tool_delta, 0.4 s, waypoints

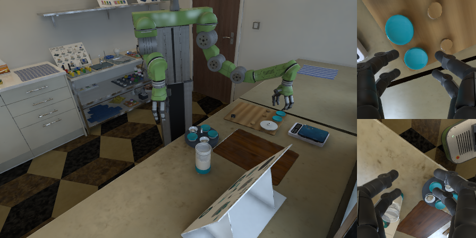R -106 524 875, 0 100 1, 16 -1 99, 57, tips 18 -37 146, 18 36 147, -18 36 147, -18 -36 147. L 628 680 1174, -1 100 0, -40 -1 92, 58, tips 19 37 146, 18 -36 146, -18 -37 146, -18 37 146. Base. Camera 759, -2 54 84, 100 5 0

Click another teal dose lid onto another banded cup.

R500500500500500500501t500500500i500500500m500500500r500500500 L483500502501498495500t500500500i500500500m500500500r500500500 B500500500
